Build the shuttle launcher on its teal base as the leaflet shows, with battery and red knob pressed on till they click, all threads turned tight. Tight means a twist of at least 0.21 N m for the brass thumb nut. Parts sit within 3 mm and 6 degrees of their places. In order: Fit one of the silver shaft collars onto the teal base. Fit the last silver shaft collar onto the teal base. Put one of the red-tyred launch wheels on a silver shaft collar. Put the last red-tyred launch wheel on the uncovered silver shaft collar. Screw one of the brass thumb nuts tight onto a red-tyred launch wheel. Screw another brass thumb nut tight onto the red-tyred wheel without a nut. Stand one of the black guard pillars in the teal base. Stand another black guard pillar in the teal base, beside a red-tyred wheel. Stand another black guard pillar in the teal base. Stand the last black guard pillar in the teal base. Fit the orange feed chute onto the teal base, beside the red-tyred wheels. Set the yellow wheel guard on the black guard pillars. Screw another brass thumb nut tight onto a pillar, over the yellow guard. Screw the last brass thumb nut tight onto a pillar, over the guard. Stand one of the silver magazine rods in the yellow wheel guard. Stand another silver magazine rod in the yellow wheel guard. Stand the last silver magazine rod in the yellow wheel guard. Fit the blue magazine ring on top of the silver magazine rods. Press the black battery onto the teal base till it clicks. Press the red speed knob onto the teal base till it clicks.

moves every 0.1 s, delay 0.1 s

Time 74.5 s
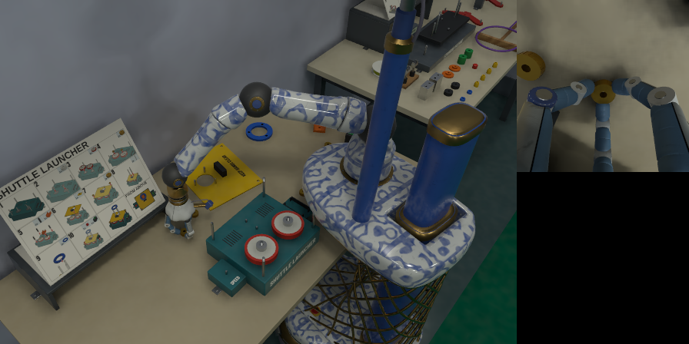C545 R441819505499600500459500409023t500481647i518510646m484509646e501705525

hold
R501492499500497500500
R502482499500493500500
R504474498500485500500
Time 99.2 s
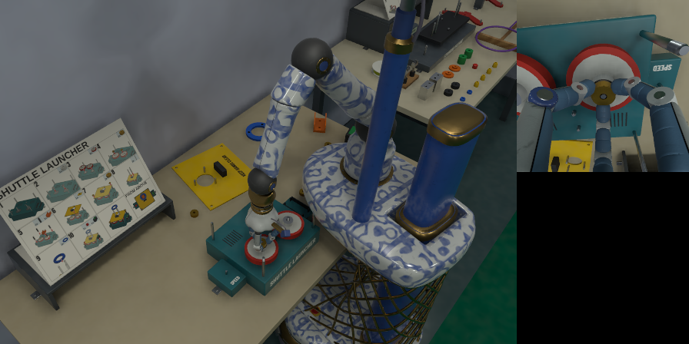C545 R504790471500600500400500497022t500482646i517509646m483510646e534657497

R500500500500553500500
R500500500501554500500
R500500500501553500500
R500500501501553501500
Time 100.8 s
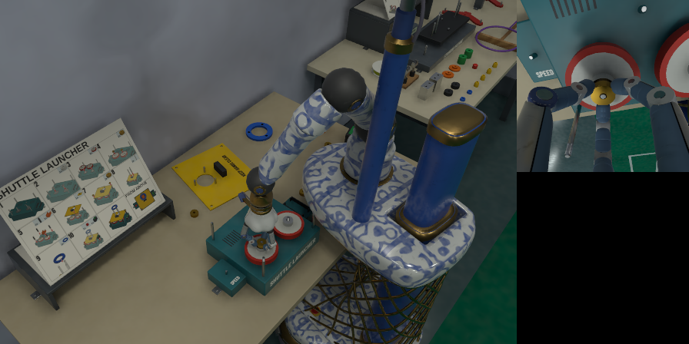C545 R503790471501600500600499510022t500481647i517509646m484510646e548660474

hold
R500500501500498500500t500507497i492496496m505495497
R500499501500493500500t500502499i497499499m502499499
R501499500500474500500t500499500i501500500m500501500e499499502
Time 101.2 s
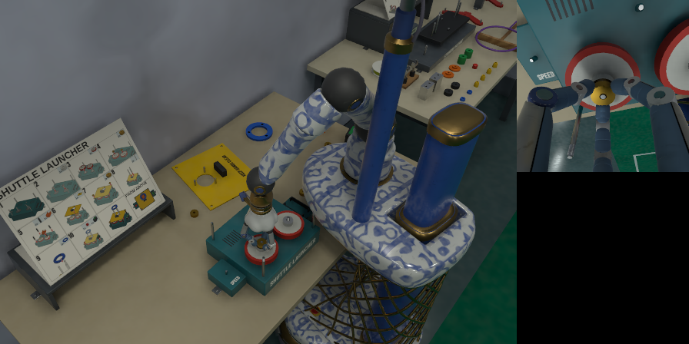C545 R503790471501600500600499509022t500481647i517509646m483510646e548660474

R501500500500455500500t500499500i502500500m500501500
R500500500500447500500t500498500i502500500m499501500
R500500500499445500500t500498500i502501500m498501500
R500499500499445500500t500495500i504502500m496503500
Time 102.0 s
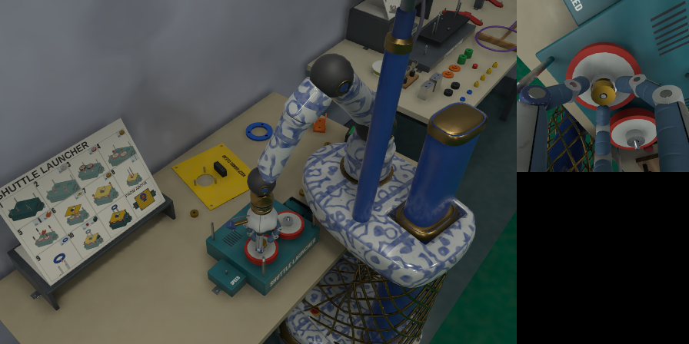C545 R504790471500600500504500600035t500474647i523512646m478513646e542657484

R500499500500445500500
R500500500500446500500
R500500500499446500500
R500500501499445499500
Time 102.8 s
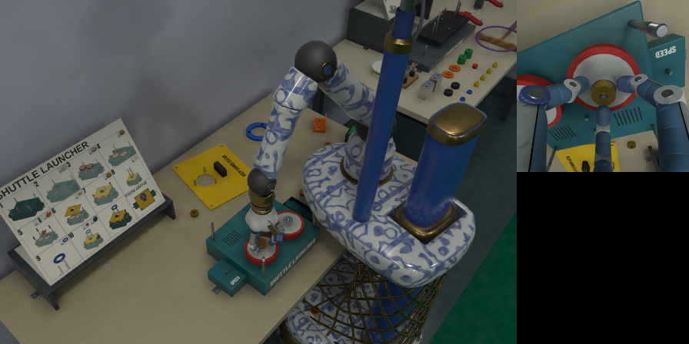C545 R504790471500600500400500492037t500474647i523513646m478513646e534657497

R500499500500446500500
R500499500500446500500
R501500500500446499500
R500500500499445499500
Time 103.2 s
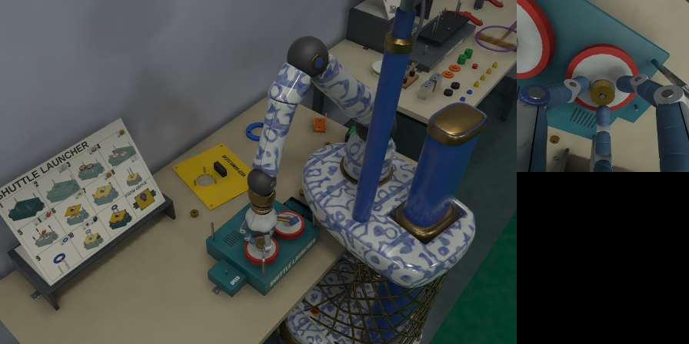C545 R504790471500600500440500420037t500474647i523513646m478513646e530658504

R500500500499446500500
R500500500499446500500
R500500500500445500500
R500500500500445500500
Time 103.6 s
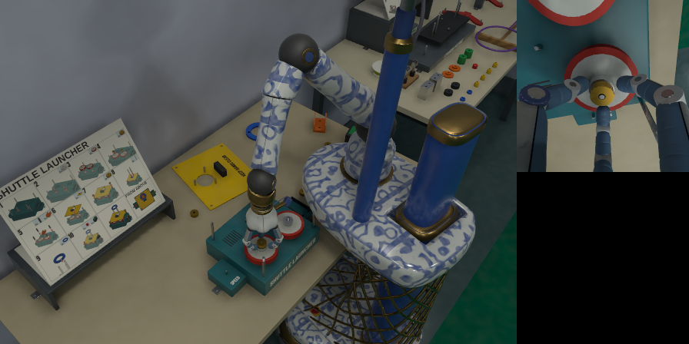C545 R504790471500600500521500402037t500474647i523513646m478513646e525661512

R500500500499445500500
R500500500499445500500
R500500500500445500500
R501500500500446500500
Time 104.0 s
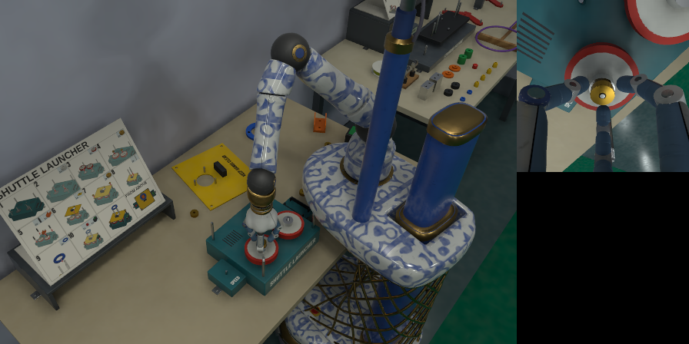C545 R503790471500600500588500452037t500474647i523513646m478513646e521665519

R501500500499446500500
R500499500499446500500
R500500501500446500500
R500500501500445500500e491516517
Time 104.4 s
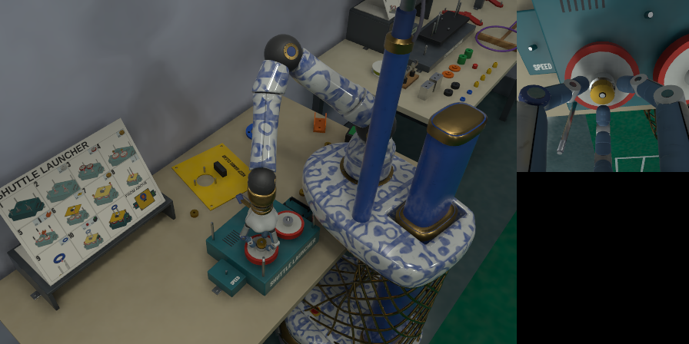C545 R504790471500600500594500533037t500474647i523513646m478513646e517670526

R500500500499449500500
R500500500499470500500
R500500500500490500500
hold
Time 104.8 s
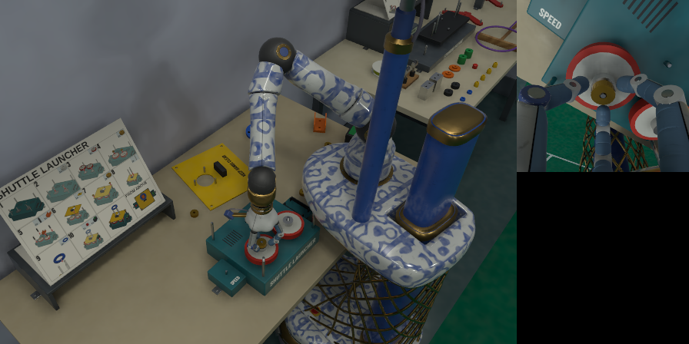C545 R503790471500600500551500586037t500474647i523513646m478513646e514675532

hold
R500500500500501500500t500504499i498499500m501499500
R500500500500503500500t500506499i496498500m503498500
R500500500500503500500t500506500m503498501
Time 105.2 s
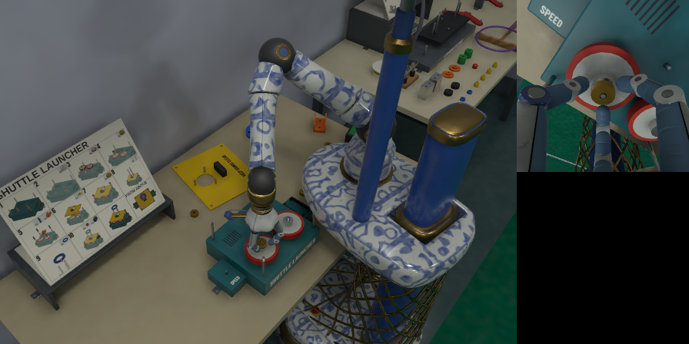C545 R503790471500600500551500586036t500474647i523513646m478513646e514675532

R501499500500504500500t500504500i496498500
R501499500500507500500t500504500i496498500m503498500
R500500500500513500500t500500499i496498500m505497500
R500500501500530500500i499500500e502495496
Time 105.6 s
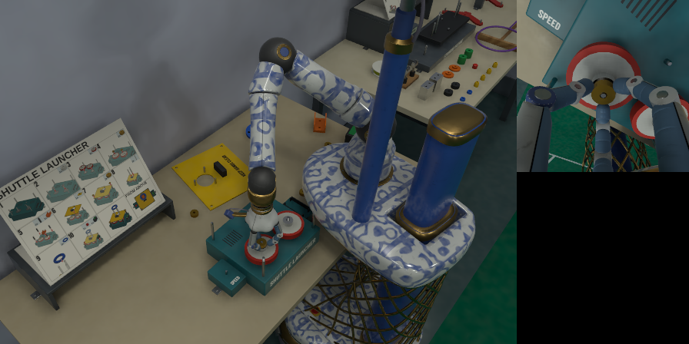C545 R504790471500600500557500582027t500480647i519511647m481511647e514674532

R500500501500546500500t500499500m504497500
R500500500500552500500t500507498i492496496m506496496
R500500499500554500500t500514495i485491492m513491492
R500500500501553500500t500518492i479488488m519487487
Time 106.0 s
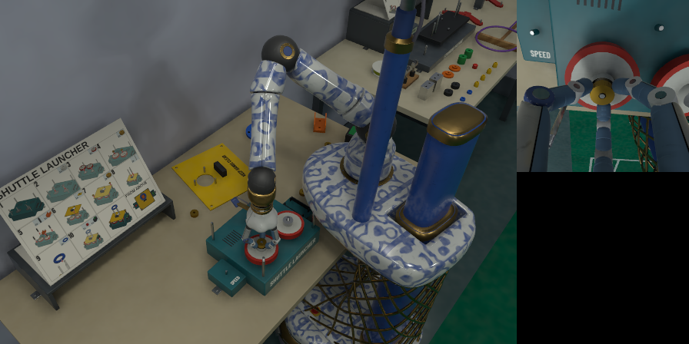C545 R504790471500600500594500534024t500479647i518510647m484511647e516671528

R501499500501553500500
R501499500500554500500m517487489
R500499500500554500500
R500499500501554500500i481490489
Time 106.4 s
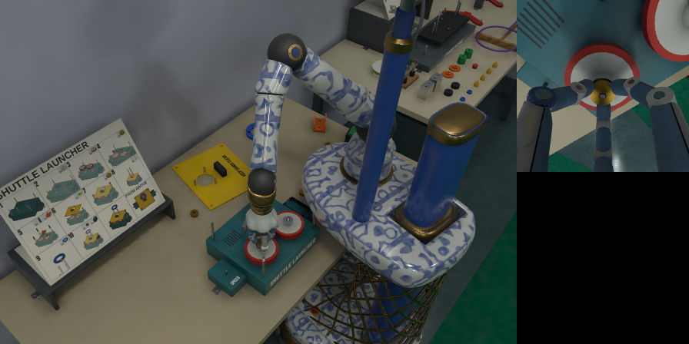C545 R503791471500600500583500445021t500481646i516509646m485510646e521664519

R501499500501554500500
R501499501500554500500
R501499501500554500500
R501499500500554500500
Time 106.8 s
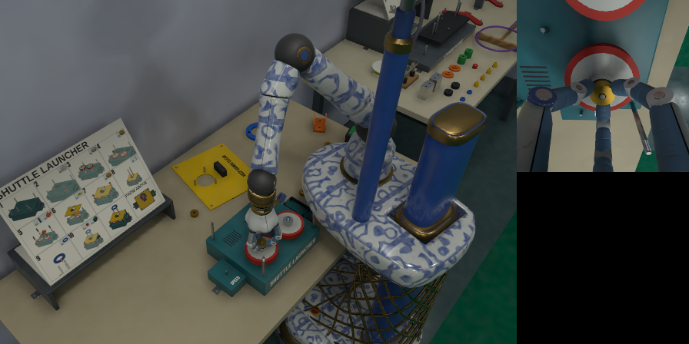C545 R503791471500600500514500401021t500481646i516509646m484510646e525661511

R501499500500553500500
R501499500500553500500
R501499500501554499500
R501499500501554499500
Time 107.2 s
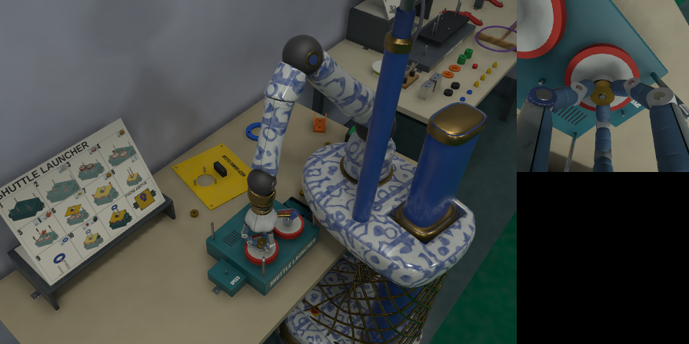C545 R503791471499600500445500416021t500481646i516510646m484510646e529659506

R501499500500554500500
R501499500500554501500i482488489m518487488
R501499500501552500500
R501499500501545500500
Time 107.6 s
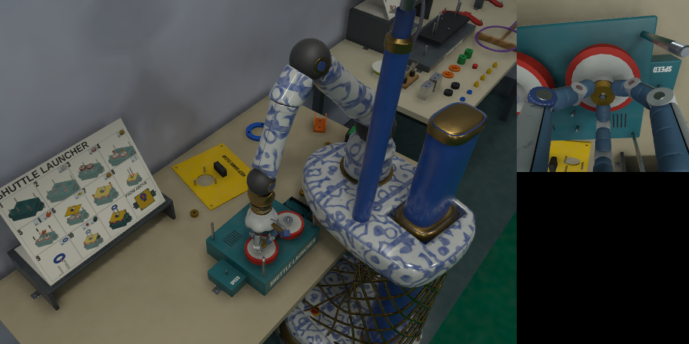C545 R503791471500600500401500484021t500481646i516510646m484510646e532657499

R501499500500536500500
R501499500500533500500
R501499500501533500500
R501499500501532500500m516485489
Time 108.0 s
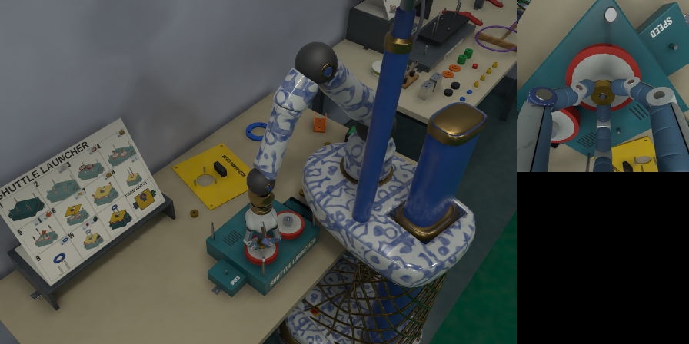C545 R503791471500600500414500551021t500481646i517508646m485511646e536657493

R501499500500532500500
R500499500500533500500i479492489m514483489
R500499500500532500500
R501499500501524500500i478496489m512480489
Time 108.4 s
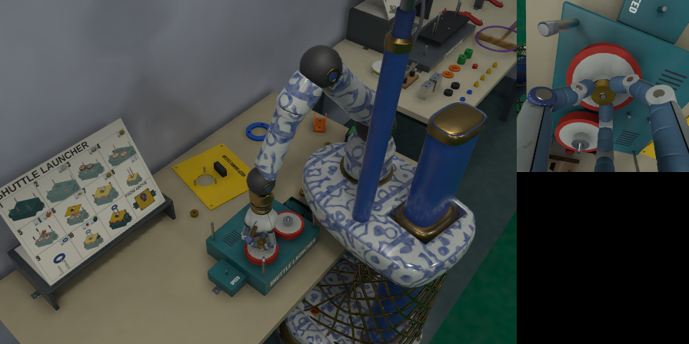C545 R503791471501600500443501582022t500481646i518505646m487513646e537657491

R501499500501515500500i478499490m512478489
R501499500500512500500i477501491m510476489
R502499500500511500500i477502491m510474489
R500500500500496500500
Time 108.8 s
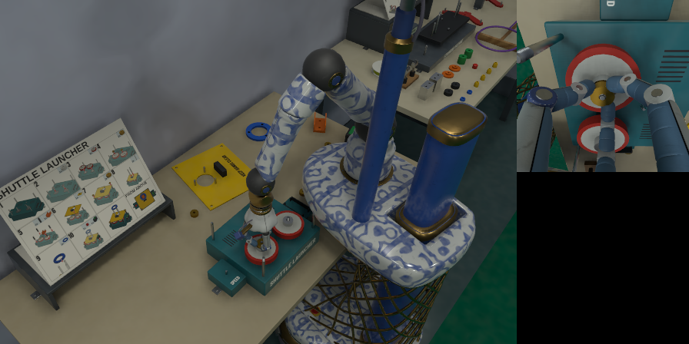C545 R503791471500600500469500595021t500481646i518503645m488515645e539657488

Rt501516492i477504490m510473488
hold
hold
Rt501516492i478504491
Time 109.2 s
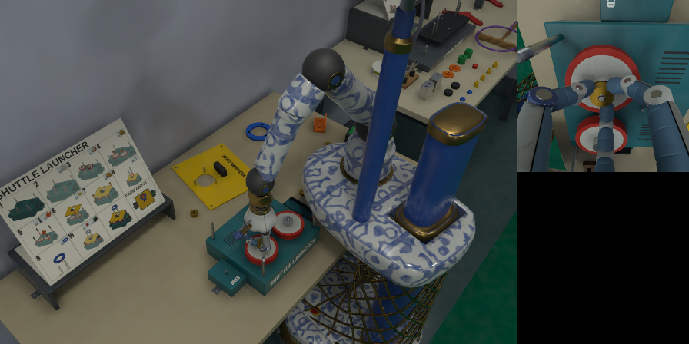C545 R503791471500600500466500594021t500481646i516505645m486514646e538657488

Rt500509496i488501496m510488494
R501499501t500501500i499500500m501498500
R501498501t500499500i501500500m499500500
Rt500498500i501501500m498500500
Rt500498499i501502499m497500499
R500498500t500498499i501502499
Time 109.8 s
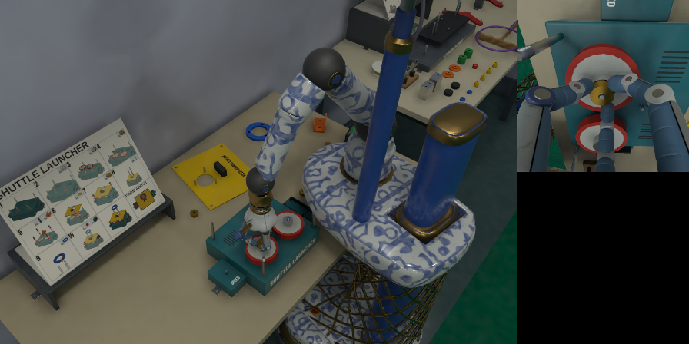C545 R503790471500600500466500594026t500479647i519504646m485516647e539657489

R499495501500499500500t500493500i506507500m492502500
R497491503500498500500t500488501i511511501m488503501
R491487509500494500500i509510501m489502501
R482484518500489500500t500494500
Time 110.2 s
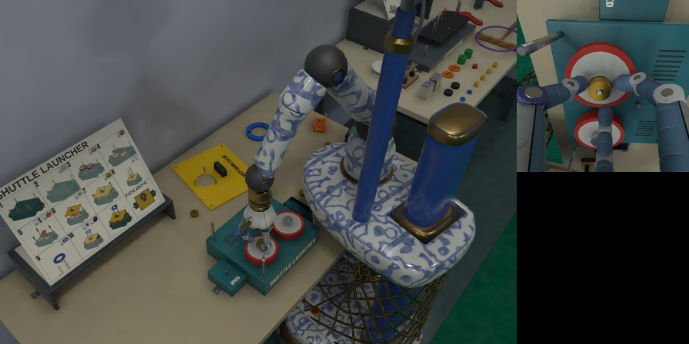C545 R502787472500600500463500593043t500470647i526513646m476517647e540656490

R473484525500484500500
R468489531500481500500m498500500
R464494534500480500500
R463498535500480500500
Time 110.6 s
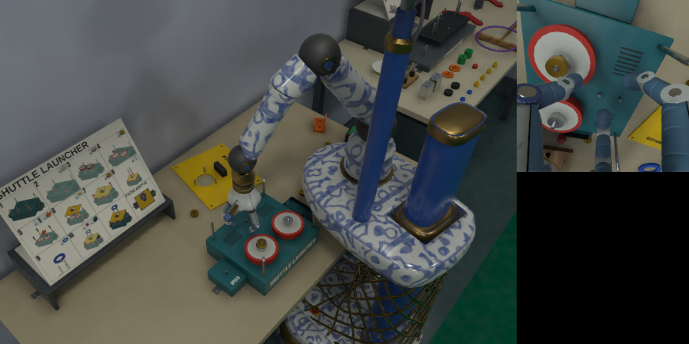C545 R490782484500600500441500581051t500466647i529517647m471518647e537654499

R464500535500480500500
R463500535500480501500
R463500535500480501500
R464500535500479501500
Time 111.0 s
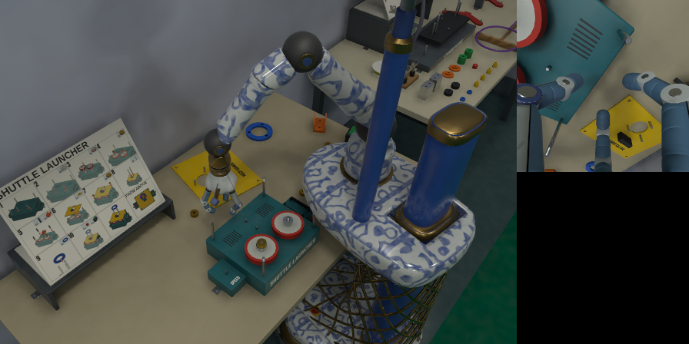C545 R473781500501600500419500558052t500466647i529517647m470517647e528658510

R464502534500479501500
R465506533500479501500
R468515531500478501500
R474527526500478501500
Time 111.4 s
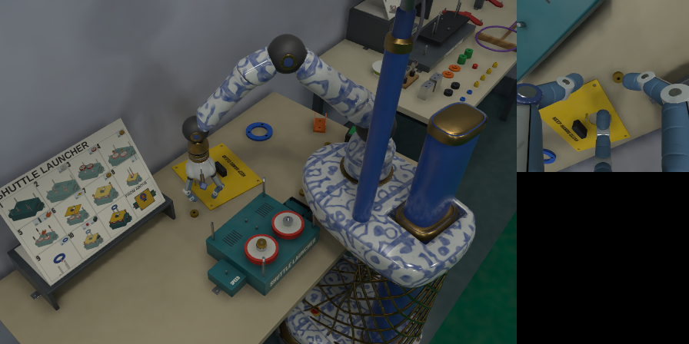C545 R457783515500600500404500529052t500466647i529517647m470517647e519666521

R480535519500479501500
R486539513500480501500
R491538508500483501500
R494534506500487501500
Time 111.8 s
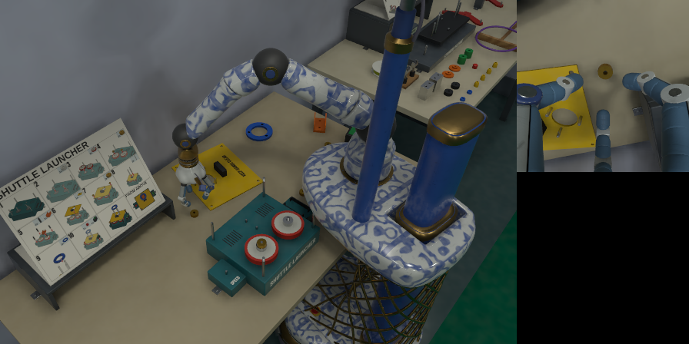C545 R449799523501600500400501497052t500466647i529517646m470517647e510680528

R496526503500492501500
R499518501500496501500
R500510500
R500504500
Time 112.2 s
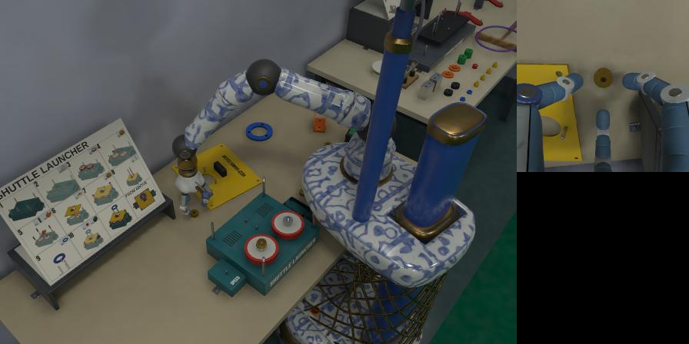C545 R447809525500600500401500486052t500466647i529517646m470517647e506690531

hold
hold
R500505500t500502500i498499500m502498500
R500511500t500505500i496498500m505497500
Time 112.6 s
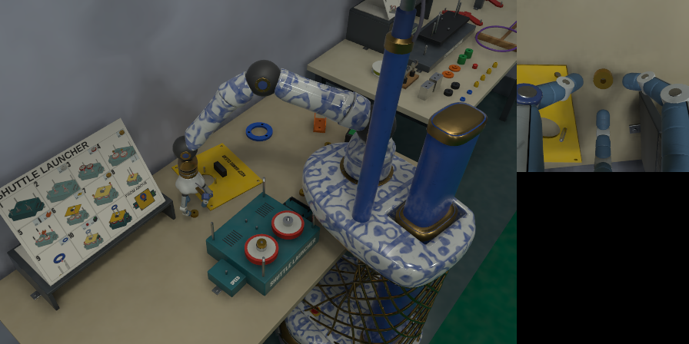C545 R447810525500600500401500487052t500466647i529517646m470517647e505691530

R500515500500499500500i496498500
R500516500t500505500i496498500m505497500
R500513500t500505500i496498500m505497500
R500509499t500505500i496498500m505497500
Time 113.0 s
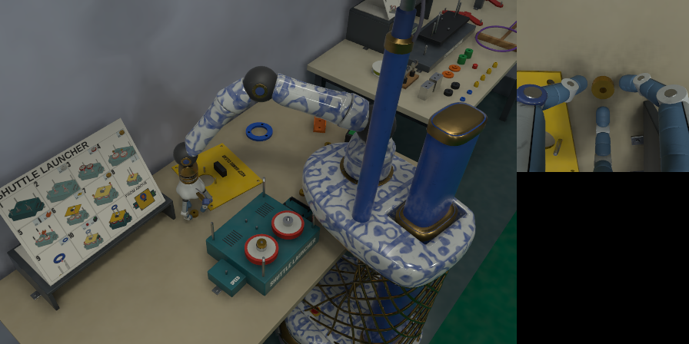C545 R447817525500600500401500486041t500472647i525514646m476514647e504695530

R500504500t500505500i496498500m505497500
Rt500505500i496498500m505497500
Rt500505500i496498500m505497500
Rt500505500i496497500m505497500
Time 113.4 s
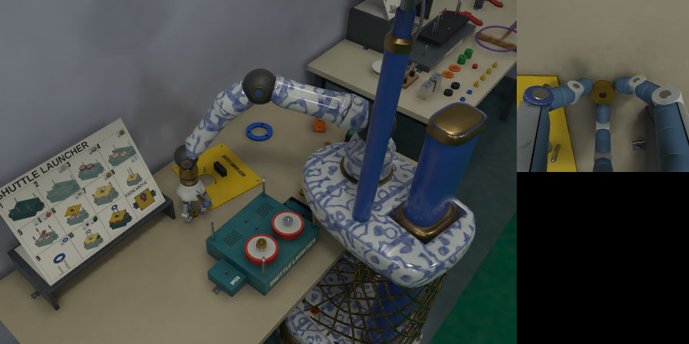C545 R447819525500600500401500486029t500478647i521512647m481511647e503697530

Rt500505500i496497500m505497500
Rt500499500i496497500m501499499
Rt500503498i496498498m505497497
Rt500507497i492496496m510494495
Rt500510496i490495495m513493494
Rt500508497i492496496m510494495
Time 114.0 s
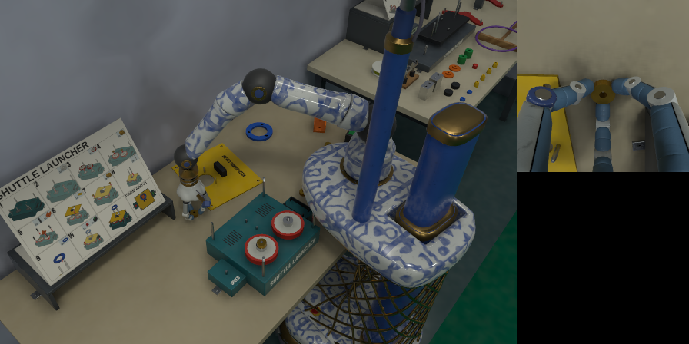C545 R447819525500600500401500486023t500480647i518510647m484509647e503697530

hold
hold
R500492500
R500483500
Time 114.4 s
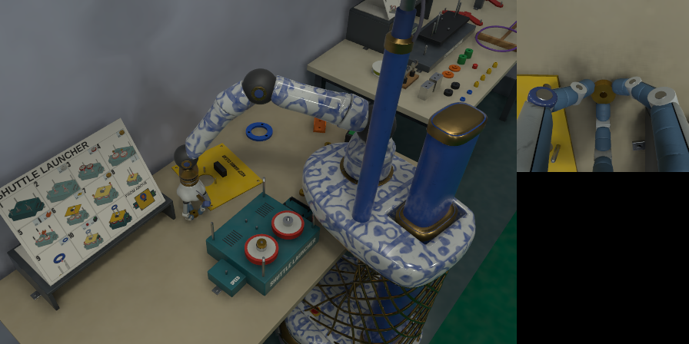C545 R447819525500600500401500486022t500481647i518510646m484509647e503697530

R501471500
R500462500
R500453500t500509497i491494496m510493495
R500448500t500510496i489494495m512492494
